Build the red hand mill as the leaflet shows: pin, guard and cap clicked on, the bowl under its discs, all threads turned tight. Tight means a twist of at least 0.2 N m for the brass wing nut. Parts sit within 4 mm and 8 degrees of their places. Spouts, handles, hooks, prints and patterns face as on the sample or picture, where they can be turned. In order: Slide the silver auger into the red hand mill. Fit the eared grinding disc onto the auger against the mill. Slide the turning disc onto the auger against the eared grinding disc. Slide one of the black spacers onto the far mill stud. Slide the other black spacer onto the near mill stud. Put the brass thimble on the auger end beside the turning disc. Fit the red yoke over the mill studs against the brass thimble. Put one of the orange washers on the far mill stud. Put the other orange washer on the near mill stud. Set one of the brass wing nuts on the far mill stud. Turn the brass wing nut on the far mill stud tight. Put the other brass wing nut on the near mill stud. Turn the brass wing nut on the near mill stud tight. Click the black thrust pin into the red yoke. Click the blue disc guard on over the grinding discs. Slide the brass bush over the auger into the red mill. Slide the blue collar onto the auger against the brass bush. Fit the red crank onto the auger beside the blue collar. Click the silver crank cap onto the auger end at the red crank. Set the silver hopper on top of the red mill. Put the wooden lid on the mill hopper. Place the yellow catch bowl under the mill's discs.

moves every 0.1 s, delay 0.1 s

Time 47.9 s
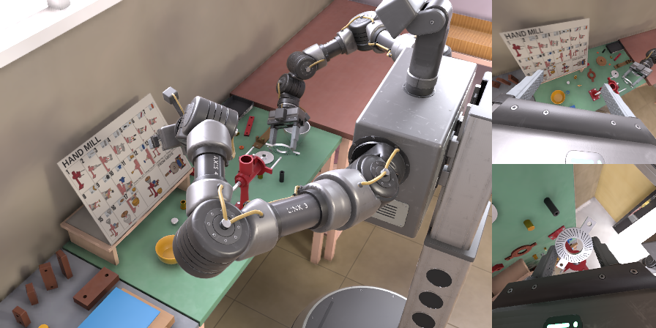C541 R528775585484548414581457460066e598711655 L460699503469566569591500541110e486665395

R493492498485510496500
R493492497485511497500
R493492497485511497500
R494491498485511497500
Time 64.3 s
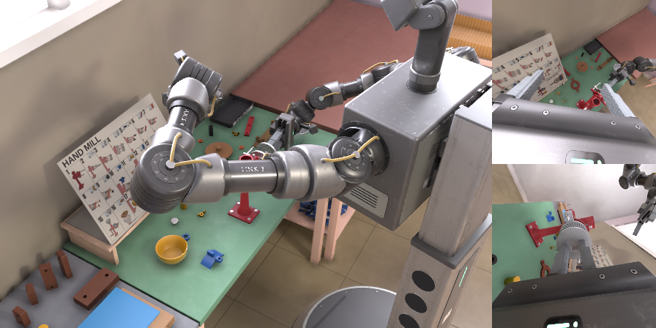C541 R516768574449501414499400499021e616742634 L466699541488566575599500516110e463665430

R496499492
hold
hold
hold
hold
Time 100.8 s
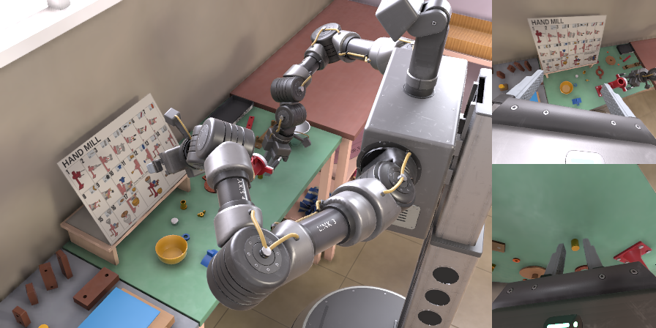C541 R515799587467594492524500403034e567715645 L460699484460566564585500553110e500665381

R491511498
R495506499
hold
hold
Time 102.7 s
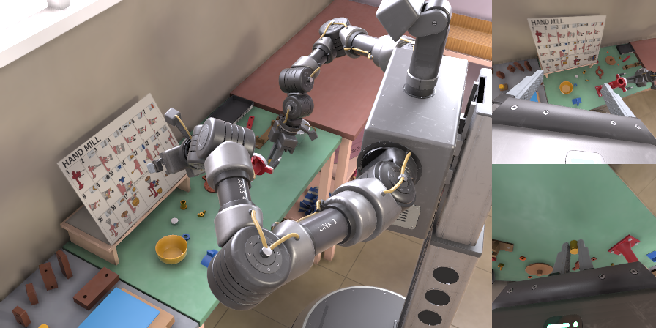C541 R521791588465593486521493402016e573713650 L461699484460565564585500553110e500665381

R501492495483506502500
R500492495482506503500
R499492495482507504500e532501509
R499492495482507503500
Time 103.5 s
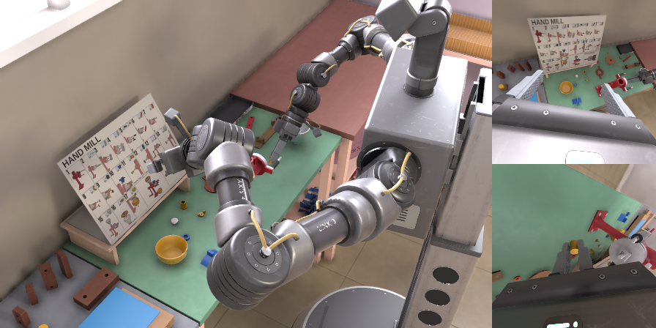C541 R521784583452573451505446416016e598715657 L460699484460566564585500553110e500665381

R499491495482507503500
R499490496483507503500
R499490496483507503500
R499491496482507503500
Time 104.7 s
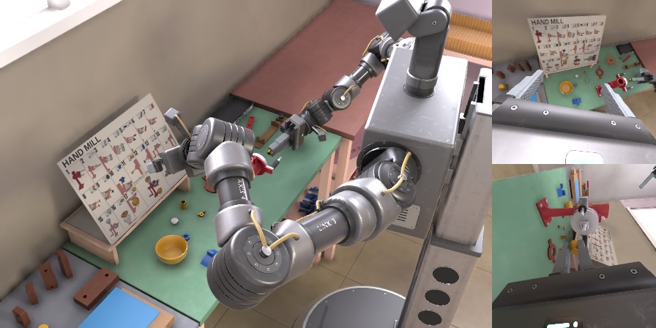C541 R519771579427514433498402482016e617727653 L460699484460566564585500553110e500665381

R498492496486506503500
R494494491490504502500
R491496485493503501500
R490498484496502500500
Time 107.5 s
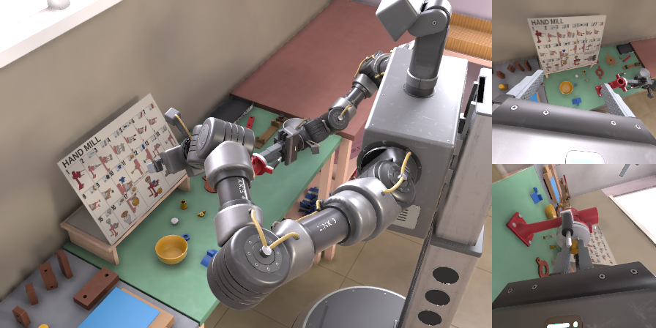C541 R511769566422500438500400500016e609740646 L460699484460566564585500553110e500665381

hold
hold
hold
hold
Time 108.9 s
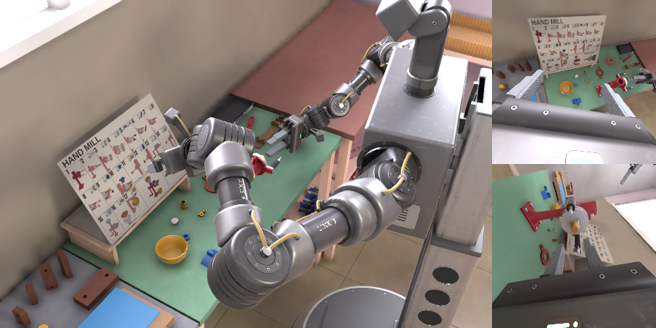C541 R517770579428505430502400490036e615731651 L460699484460566564585500553110e500665381

R497504514513487502500
R497504515513487502500
R497504515514487501500e483481507
R497504515514487501500e483480507
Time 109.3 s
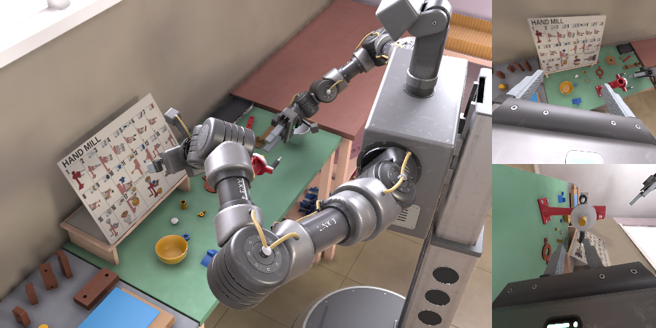C541 R516772586442517421509404473036e611724655 L460699484460566564585500553110e500665381

R497504516514487502500
R498505516514487502500
R498505516514487502500
R498505516514486502500
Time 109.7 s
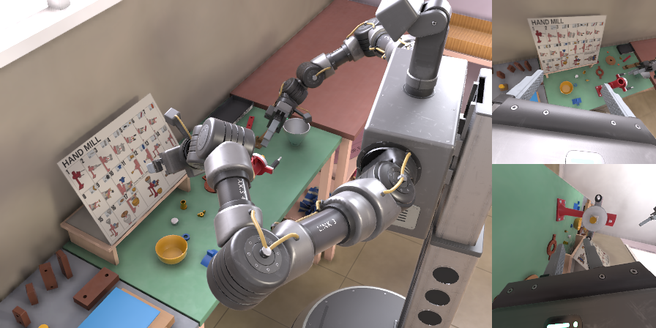C541 R515774593457533416518412456036e603716657 L460699484460566564585500553110e500665381

R497504516514487502500
R497504517514487502500
R497505517514487501500
R497505517514487501500
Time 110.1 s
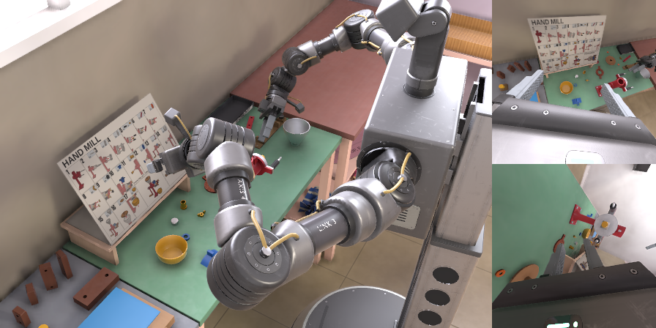C541 R514776600472549417531423444036e594710657 L460699484460566564585500553110e500665381

R497505517514487502500
R497505518514487502500
R497504518514487502500
R497504518514487502500e473478493
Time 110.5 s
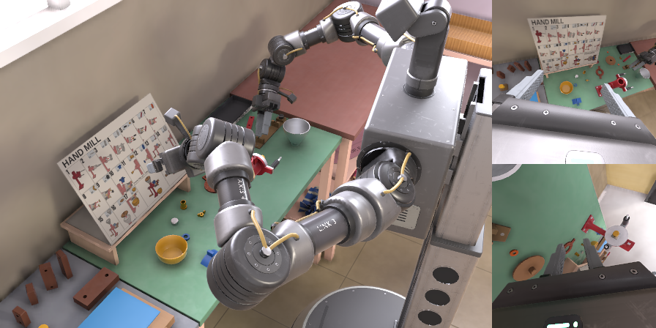C541 R513778608485564425544436437036e583702656 L460699484460566564585500553110e500665381

R497505518514487501500
R497505519514487501500
R497504519514487502500
R496504519514487502500
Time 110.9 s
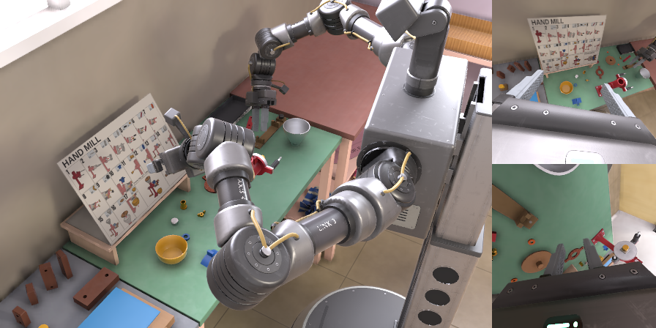C541 R511780616497578438558451435036e572694652 L460699484460566564585500553110e500665381

R496504519514487502500
R496504520514487502500
R496504520514487502500
R496503520514487502500
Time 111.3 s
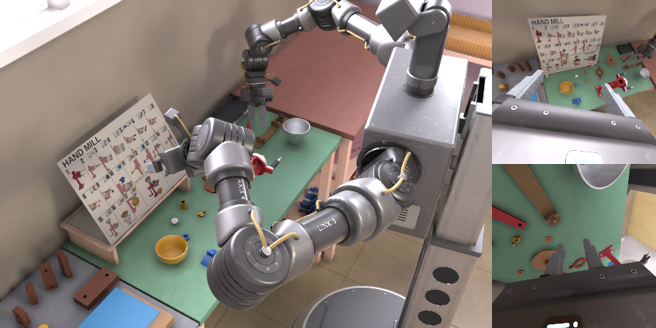C541 R510781624505589455572466439036e563688648 L460699484460566564585500553110e500665381

R496503520514487502500
R495503520514487502500e488497491
R495503520514487502500e490501491
R495503520514487502500e491499493
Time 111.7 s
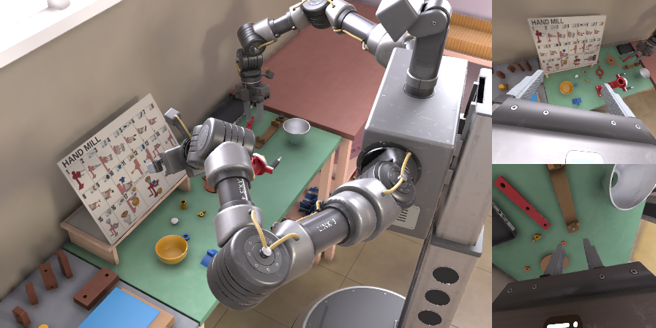C541 R508783633509597475584479449036e557684644 L460699484460566564585500553110e500665381

R495503520514487502500e492498494
R495503520513487502500e494502495
R495502520513488502500e496501497
R495502520514488502500
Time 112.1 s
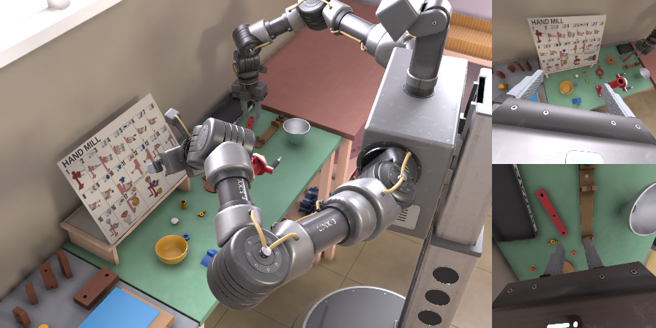C541 R506784642509600497593491463036e554684641 L460699484460566564585500553110e500665381

R495502518513488502500
R495502516511490502500e497503497
R497509514508493501500e499509501
R498515512506495501500e499514500
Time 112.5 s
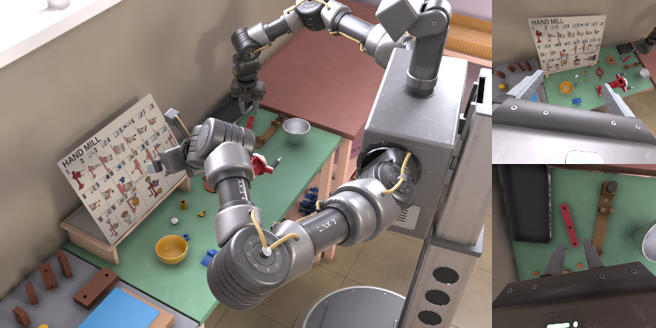C541 R503785649505599515597498478036e552684640 L460699484460566564585500553110e500665381

R499517509e498513499
R500515505501498500500
R500509502501499500500
hold
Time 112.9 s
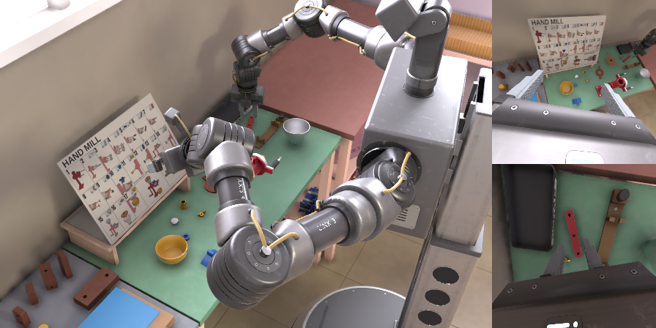C541 R503792652504598519598499482036e551689639 L460699484460566564585500553110e500665381

hold
hold
hold
R501508501
R501516502
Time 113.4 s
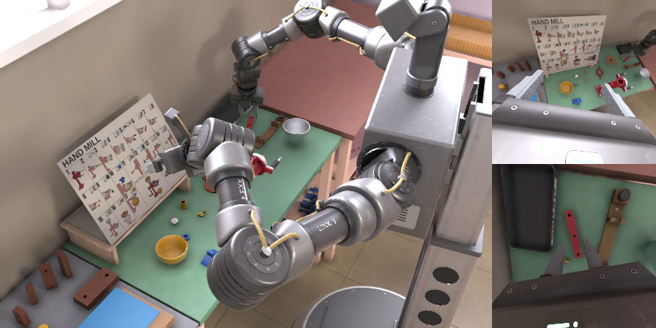C541 R503792652504598520598500482036e551690639 L460699484460566564585500553110e500665381

R501520503
R500520504499500501500
R500518504
R502515503
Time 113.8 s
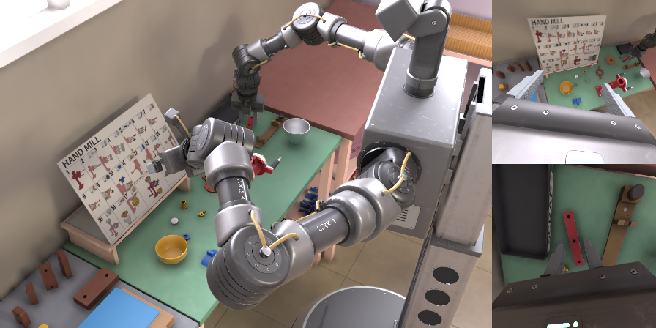C541 R503801654504598519598500482036e550696638 L460699484460566564585500553110e500665381

R501510501
R500507501
hold
R500501500
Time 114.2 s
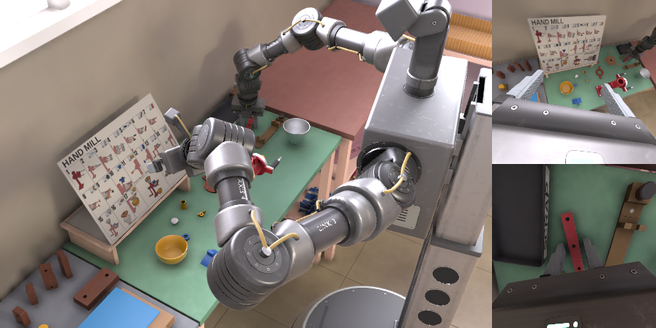C541 R504804654504598519598500482036e550699637 L460699484460566564585500553110e500665381

hold
hold
R500501500500500500472
hold
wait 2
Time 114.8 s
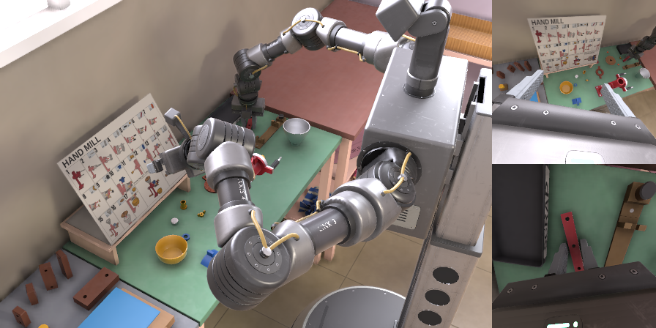C541 R504804654504598519598500482019e550699637 L461699484460565564585500553110e500665381

hold
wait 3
R500490499
R499479496
R499469492500500501500
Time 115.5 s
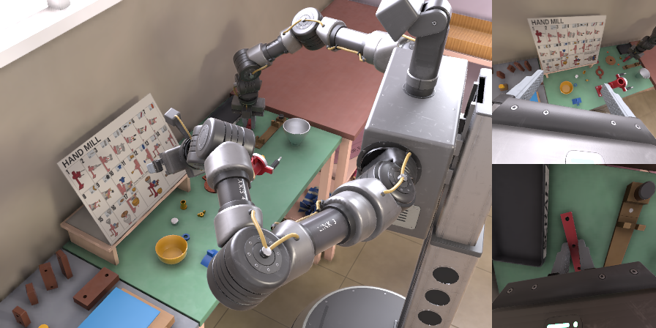C541 R504803654504598519598500482018e550698638 L460699484460566564585500553110e500665381

R500467488499498503500
R501473486497496506500
R503483485496495508500e526493520
R503491483495493511500e533499522
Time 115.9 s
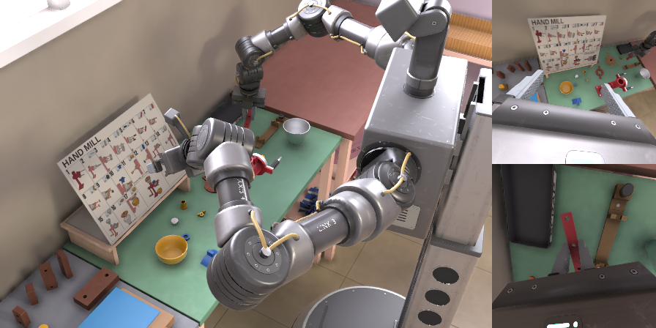C541 R503791650498598518599504485018e556690643 L460699484460565564585500553110e500665381

R504494480494492513500e536501522
R504494478493491514500e536499520
R505494477493491514500
R505494477493491514500
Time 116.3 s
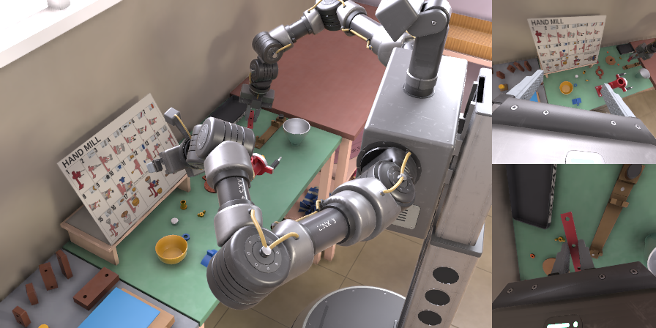C541 R505788641479597508598522495018e570689652 L460699484460566564585500553110e500665381

R505494477493491515500
R505494478493491515500
R505493477493491515500
R506493477493490515500
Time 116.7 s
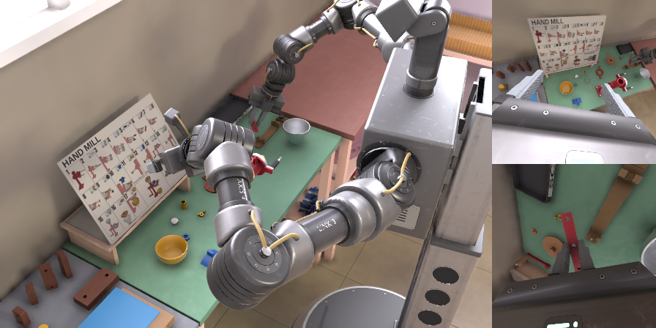C541 R507785632459591495591542504018e586692658 L460699484460566564585500553110e500665381

R506493477493490515500
R506492477493491515500
R506492477493491515500
R506492477493491515500
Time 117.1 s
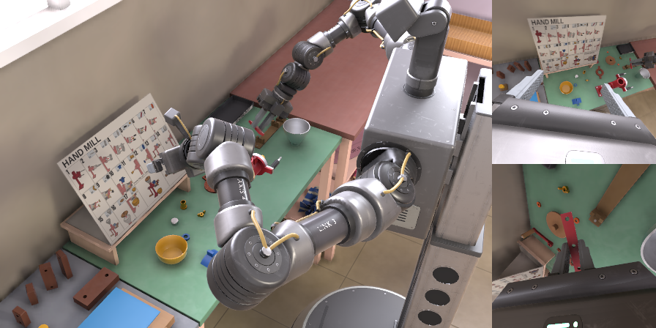C541 R509782622442579480579561511018e599697660 L460699484460566564585500553110e500665381

R506492477493491515500
R507492477493490515500
R507492477493490515500
R508492477493491515500
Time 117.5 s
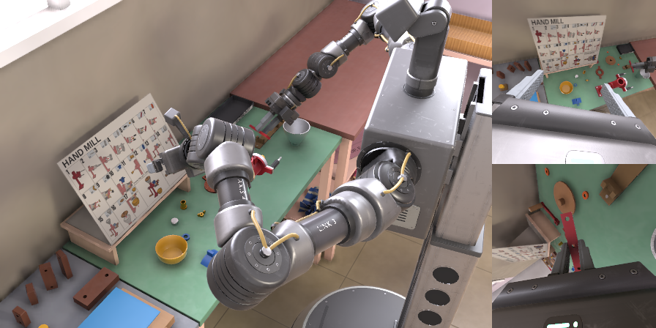C541 R512779612430562464561578514018e608702660 L460699484460566564585500553110e500665381

R508492477493491515500
R508491477493491514500
R508491477493491514500e499510498
R508491477493491515500
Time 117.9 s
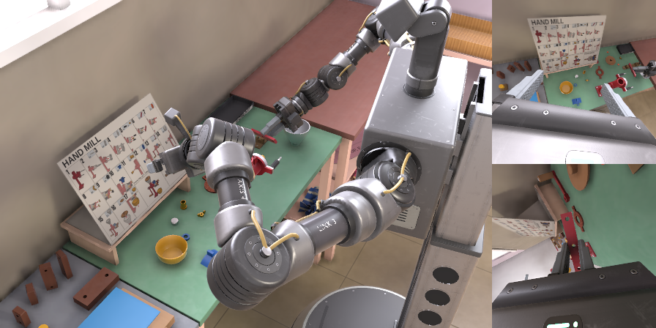C541 R515775602425542449541590512018e611707660 L460699484460566564585500553110e500665381

R508492478494491515500
R509492478494491514500
R509491478493491514500
R508492480494492513500
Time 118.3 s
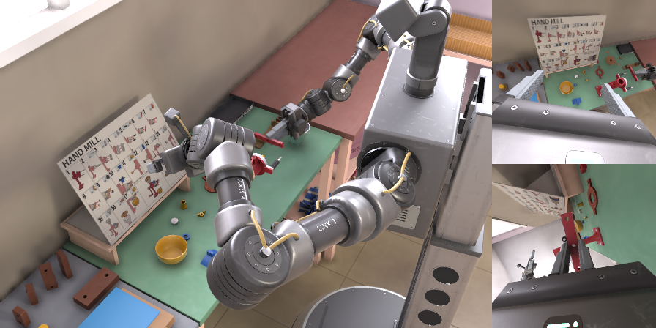C541 R519771591427517434517598507018e609714658 L460699484460566564585500553110e500665381

R506494481495493511500
R500495479496495508500
R495496476497497506500
R493498480
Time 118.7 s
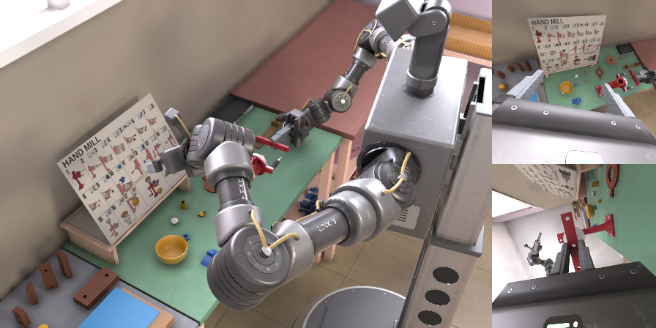C541 R521769583431503428503600501018e606719656 L460699484460566564585500553110e500665381

R493499485499499501500
R496499492
R499499498500500500500
hold
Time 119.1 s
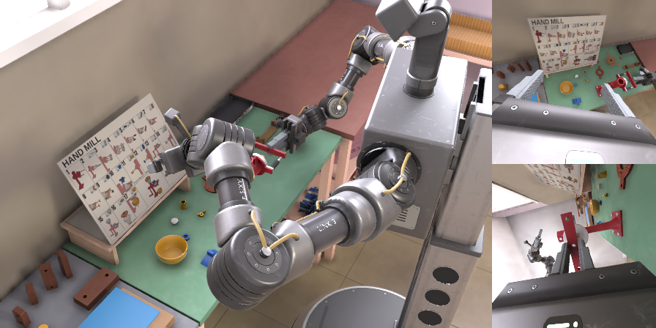C541 R518769577432500426500600500018e602723654 L460699484460566564585500553110e500665381

hold
R500500500
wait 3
R500500499
R498500497500501500500
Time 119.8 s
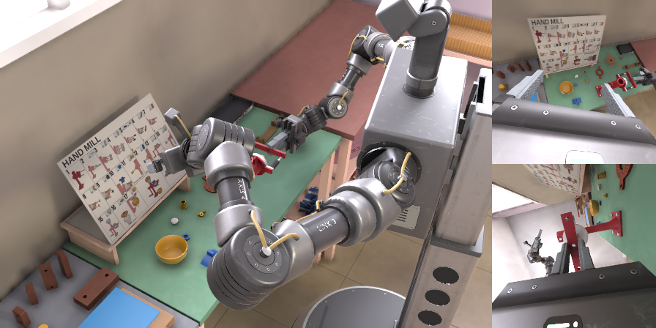C541 R518769577432500427500600500018e602722655 L460699484460566564585500553110e500665381

R497500495
R497500495
R498499495
R497499495e493500499
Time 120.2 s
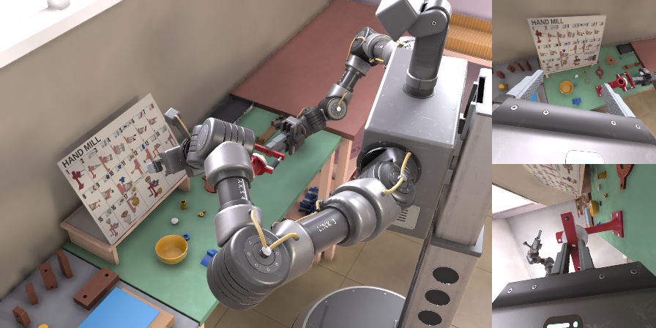C541 R517769575432500427500600500018e601723654 L460699484460566564585500553110e500665381

R497500495
R497500495
R497500495
R497500495
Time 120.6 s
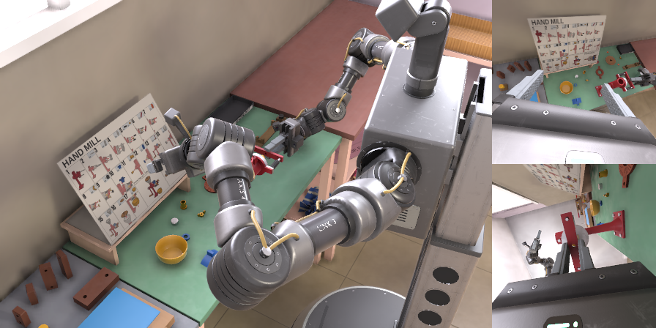C541 R515769573432500427500600500018e598724653 L460699484460566564585500553110e500665381

R497500495
R497500495
R497500495
R497500495
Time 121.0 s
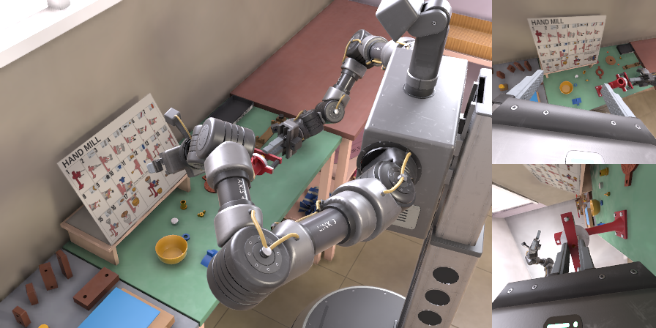C541 R514769571432500427500600500018e597725653 L460699484460566564585500553110e500665381

hold
R499500498
R500500500
hold
hold
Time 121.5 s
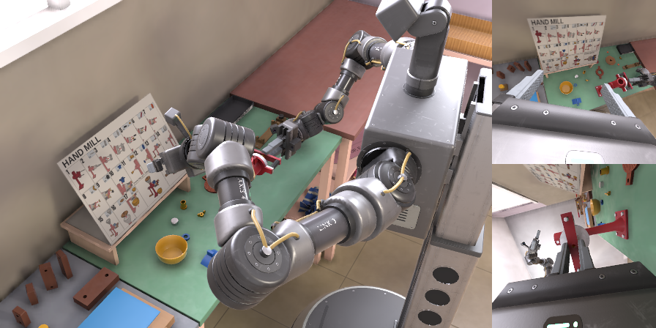C541 R514769570432500427500600500018e596725652 L461699484460566564585500553110e500665381

hold
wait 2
R500500500500500500514
hold
hold
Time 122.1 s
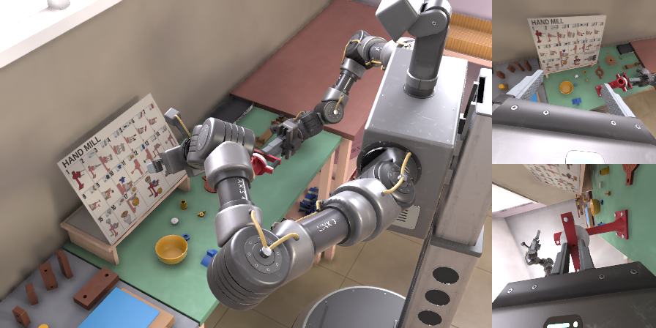C541 R514769570432500427500600500020e596725652 L460699484460566564585500553110e500665381

hold
hold
hold
R506500509
R512500519
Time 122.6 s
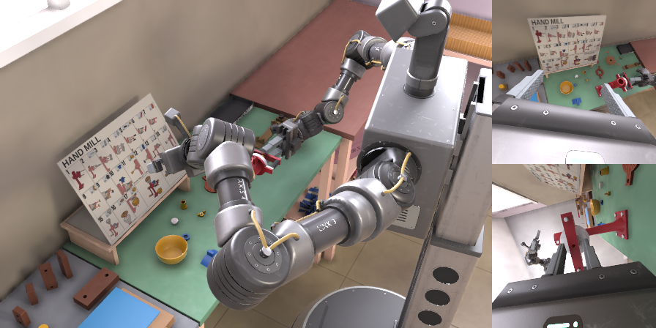C541 R514769570432500427500600500032e596725652 L460699484460566564585500553110e500665381

R513501526502499499500
R511501526504498498500
R504503521506498496500
R498504515509497495500
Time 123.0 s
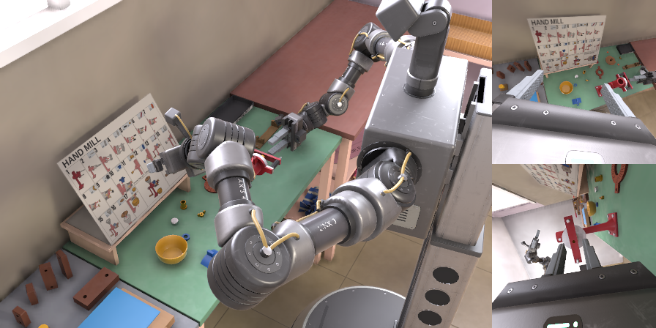C541 R519769581433505426502600504032e603720655 L461699484460566564585500553110e500665381

R493506513512495494500
R490507513514494492500
R490507515516494491500
R490507516516494491500e485474504
